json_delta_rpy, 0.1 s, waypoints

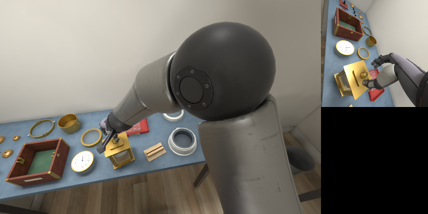R 439 122 215, -2 2 -100, 77 64 0, 45, tips 12 10 104, 20 68 105, 5 68 105, -8 33 55. Base. Camera 127 -12 690, 66 -12 -74, -18 -98 0

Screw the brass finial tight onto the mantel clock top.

{"arm": {"position": {"x": -12.8, "y": -42.1, "z": 17.0}, "rotation": {"roll": 10.3, "pitch": 8.9, "yaw": 2.4}, "grip": 0.54, "thumb": {"thumb_x": 0.2, "thumb_y": 0.0, "thumb_z": 0.1}, "index": {"index_x": 0.0, "index_y": -0.4, "index_z": 0.0}, "middle": {"middle_x": 0.0, "middle_y": -1.0, "middle_z": 0.0}, "ring": {"ring_x": 0.0, "ring_y": 0.0, "ring_z": -0.1}}, "base": {"forward": 0.0, "left": 0.1, "turn_left": 0.0}}
